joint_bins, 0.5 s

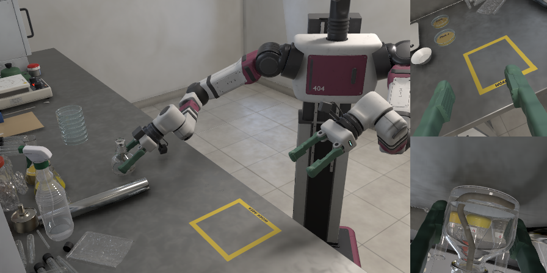R joints -7 63 99 9 -69 78, 398 -653 933, 41 -71 -57, 87 49 0, 71. L joints 54 -3 81 -141 79 -28, 563 -104 1068, 46 -74 -48, -85 -53 0, 62. Torso joints 723. Camera 1416 -150 1597, -86 -19 -47, -19 98 -6

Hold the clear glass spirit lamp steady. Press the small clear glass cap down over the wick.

128 128 128 128 128 128 225 128 128 128 128 128 128 158 128
